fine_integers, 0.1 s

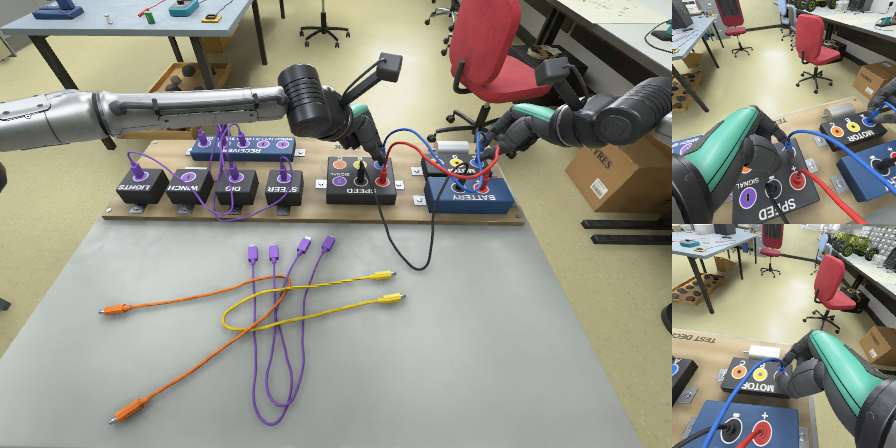R 613 -267 64, 17 45 -88, 97 -25 6, 0, tips 14 38 123, 16 58 125, 7 45 62, -11 43 56, -22 41 51. L 605 -78 65, 1 -53 -85, -100 -1 -1, 0, tips 16 -37 124, 16 -58 127, 7 -45 62, -10 -43 56, -22 -42 51. Base. Head 0 40. Camera 159 1 402, 64 0 -77, 0 -100 0
61290,-26684,6428,-22135,-17411,-6200,0,1426,3767,12297,1579,5842,12499,691,4469,6245,-1059,4299,5591,-2189,4130,5120,60523,-7801,6536,19088,-19027,5631,0,1564,-3713,12388,1635,-5766,12656,677,-4543,6221,-1022,-4333,5608,-2197,-4221,5068,0,0,0,5,6966

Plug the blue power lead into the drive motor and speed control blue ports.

61341,-26732,5934,-22145,-17381,-6106,0,1610,5226,11739,1814,4365,11935,686,4476,6245,-1080,4318,5540,-2132,4090,5174,60555,-7859,6027,19107,-19030,5538,4,1733,-5458,11709,1912,-3851,11942,674,-4542,6207,-1034,-4348,5598,-2159,-4224,5053,-7,8,-1,31,6955
